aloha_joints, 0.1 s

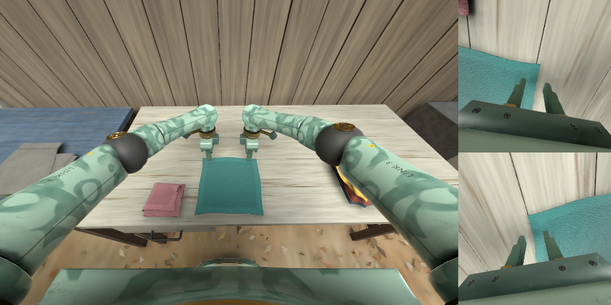R joints 78 5 -98 42 114 -89 -26, 561 -90 817, -11 1 -99, -99 1 11, 36. L joints 73 4 -83 40 102 -96 -25, 564 89 816, -10 1 -100, 100 -2 -10, 36. Torso joints 350. Base. Head 0 52. Camera 137 0 1379, 61 0 -79, 0 -100 0
[1.266, 0.064, -1.452, 0.698, 1.785, -1.672, -0.441, 0.33, 1.354, 0.087, -1.707, 0.731, 1.998, -1.546, -0.447, 0.33, 0.350, 0.000, 0.000, 0.000, -0.001, 0.909]

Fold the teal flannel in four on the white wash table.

[1.248, 0.035, -1.451, 0.634, 1.759, -1.635, -0.488, 0.33, 1.326, 0.054, -1.699, 0.655, 1.985, -1.528, -0.495, 0.33, 0.350, 0.000, 0.000, 0.000, 0.000, 0.909]
